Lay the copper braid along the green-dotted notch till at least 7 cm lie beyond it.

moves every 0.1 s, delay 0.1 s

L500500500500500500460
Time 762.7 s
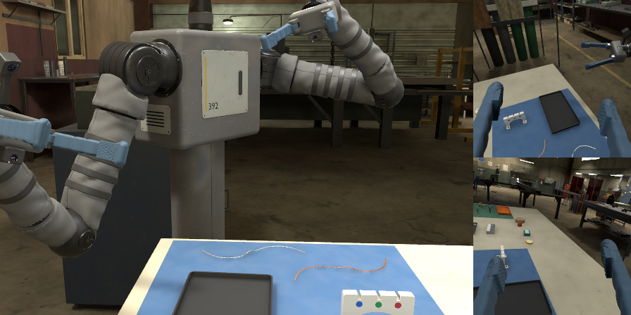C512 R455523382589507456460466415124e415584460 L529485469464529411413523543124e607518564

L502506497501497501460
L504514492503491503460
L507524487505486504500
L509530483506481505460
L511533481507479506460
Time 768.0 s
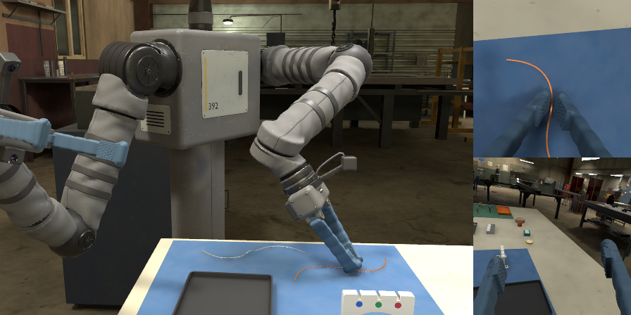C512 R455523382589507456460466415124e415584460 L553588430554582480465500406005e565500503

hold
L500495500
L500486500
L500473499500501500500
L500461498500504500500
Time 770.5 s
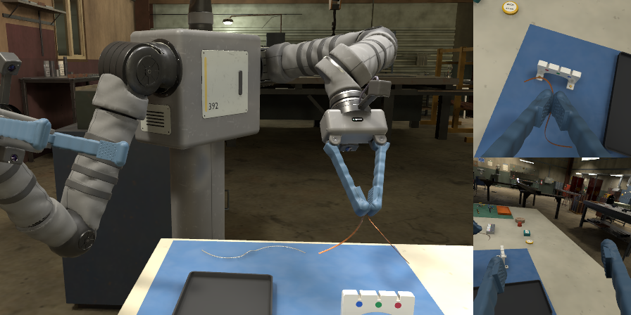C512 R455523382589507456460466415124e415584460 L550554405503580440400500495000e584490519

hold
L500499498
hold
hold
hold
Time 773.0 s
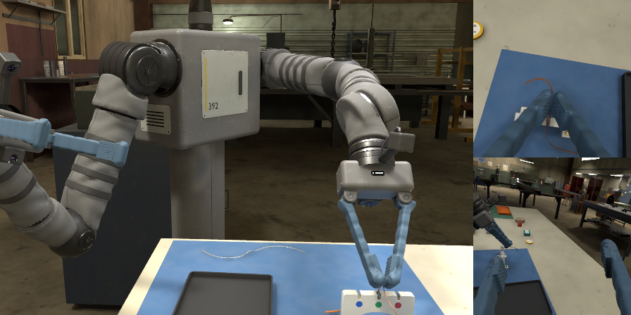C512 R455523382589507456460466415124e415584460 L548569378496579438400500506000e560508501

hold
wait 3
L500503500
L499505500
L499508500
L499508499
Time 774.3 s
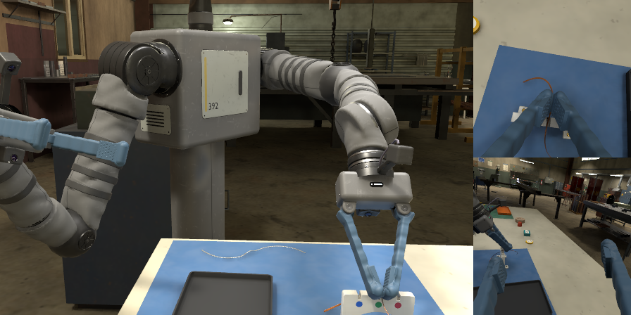C512 R455523382589507456460466415124e415584460 L548573378496579438400500506000e559510501

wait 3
L501500500500500500520
hold
hold
L500500500
hold
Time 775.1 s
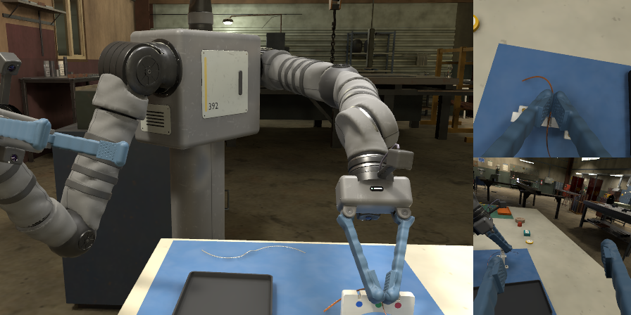C512 R455523382589507456460466415124e415584460 L548575378496579438400500506004e559511500

hold
L500498500500500500540
L500489501500500500540
L500477502500500500540
L501460507500500500540
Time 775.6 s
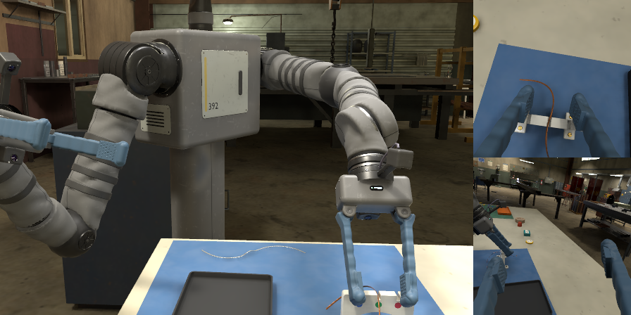C512 R455523382589507456460466415124e415584460 L548574378496579438400500506060e559510501

L500447514500500500540
L501438522501500500540
L501438528501500500540
L501446529501500500532
L501459526
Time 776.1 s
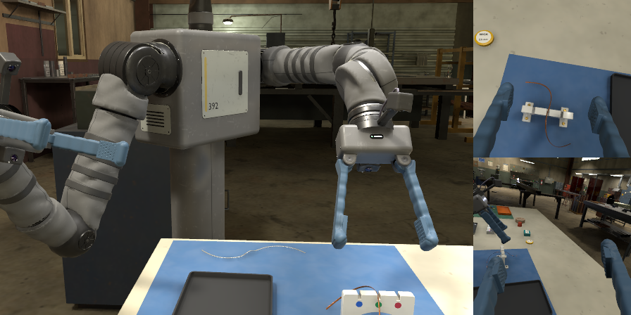C512 R455523382589507456460466415124e415584460 L549554384497579438400500505100e568497505

L500475517
hold
hold
hold
hold
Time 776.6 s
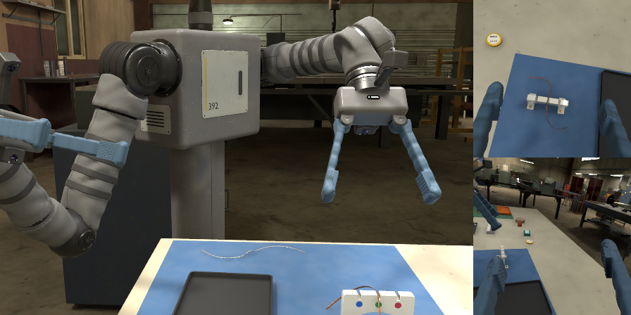C512 R455523382589507456460466415124e415584460 L549544390497579439400500505124e574489511

hold
hold
hold
hold
hold
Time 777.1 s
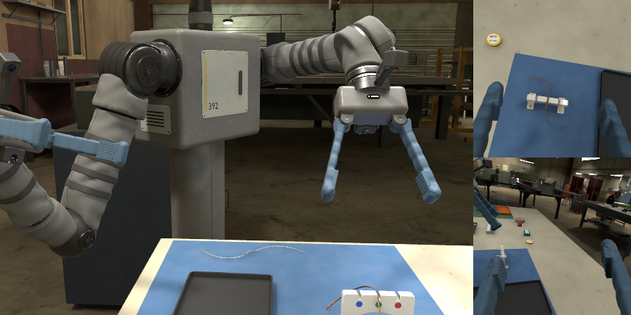C512 R455523382589507456460466415124e415584460 L549543390497579439400500505124e574489510

hold
hold
hold
hold
hold
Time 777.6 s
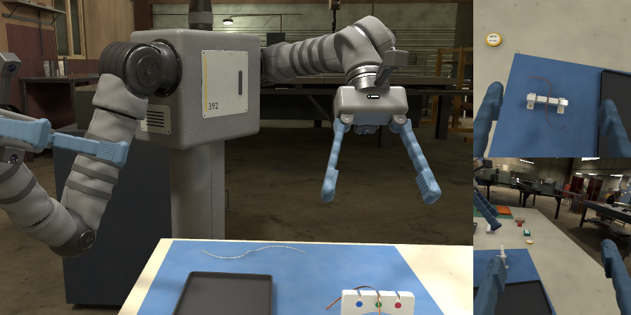C512 R455523382589507456460466415124e415584460 L549543390497579439400500505124e574489510

done
